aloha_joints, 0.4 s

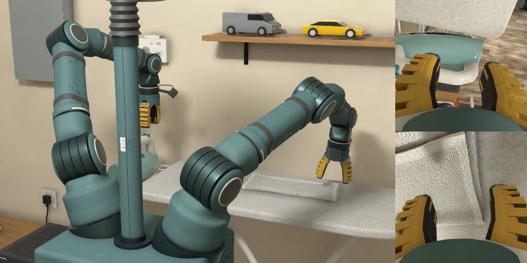R joints 17 56 10 58 -24 66 -5, 688 -319 936, -1 10 -99, 4 -99 -10, 58. L joints 23 29 27 91 -36 69 -71, 571 274 1083, 0 1 -100, -100 -4 0, 46. Torso joints 114. Camera -1028 -663 1521, 87 42 -25, 43 -90 -1
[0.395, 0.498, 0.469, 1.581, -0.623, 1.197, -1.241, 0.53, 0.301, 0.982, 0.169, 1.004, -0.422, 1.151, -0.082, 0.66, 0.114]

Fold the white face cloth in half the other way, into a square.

[0.395, 0.498, 0.469, 1.581, -0.623, 1.197, -1.241, 0.51, 0.316, 1.021, 0.156, 1.034, -0.429, 1.079, -0.079, 0.64, 0.115]
